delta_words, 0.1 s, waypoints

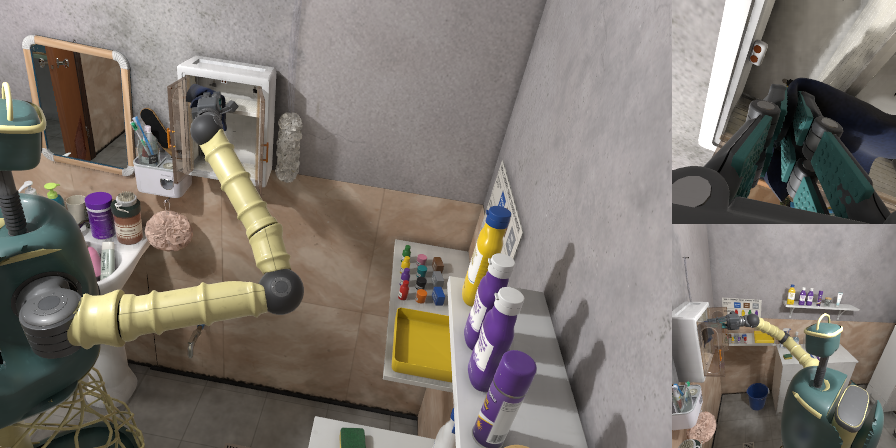R -313 611 1552, -13 0 99, 15 99 2, 8. Base. Camera 2110, 6 55 83, 99 -11 0

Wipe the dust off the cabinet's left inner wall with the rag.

R left 6 down 1 away 34 tipnear 1 ccw 1 tipleft 5 close 4 B500500500
